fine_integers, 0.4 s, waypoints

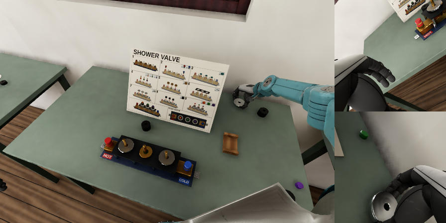R 534 -565 15, 0 0 -100, 100 -8 0, 55, tips 15 10 124, 24 81 125, 6 81 125. L 341 390 154, 0 0 -100, -90 44 0, 56, tips 15 -11 124, 24 -82 126, 6 -83 125. Base. Head -19 50. Camera 111 -24 621, 61 -20 -77, -32 -95 0
53400,-56487,1458,23041,21315,39,5536,1499,1045,12444,2371,8082,12533,612,8081,12521,34085,38958,15405,-16651,26604,44,5600,1509,-1140,12423,2405,-8222,12564,618,-8258,12501,0,0,0,-3243,8731

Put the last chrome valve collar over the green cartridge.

53407,-56490,1452,23041,21315,39,3758,1595,2313,12347,2332,7562,12492,610,7554,12435,34088,38953,15404,-16651,26605,44,5570,1571,-1080,12423,2404,-8202,12563,618,-8287,12548,-3,6,1,-3237,8731
